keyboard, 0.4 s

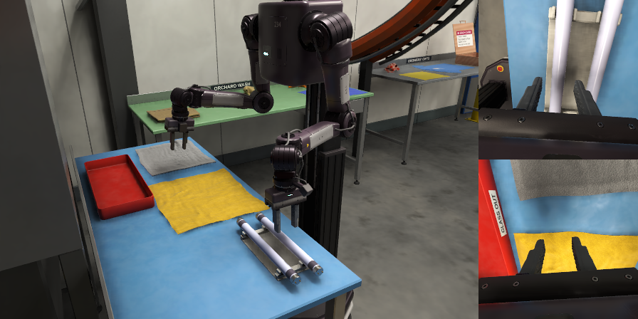R -271 538 1443, -15 99 -1, 87 14 47, 40. L 116 596 919, 2 100 -4, -89 0 -45, 47. Base. Camera 677, -1 39 92, 100 3 0

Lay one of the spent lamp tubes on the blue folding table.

L> a2 f40 w1 i2 j1
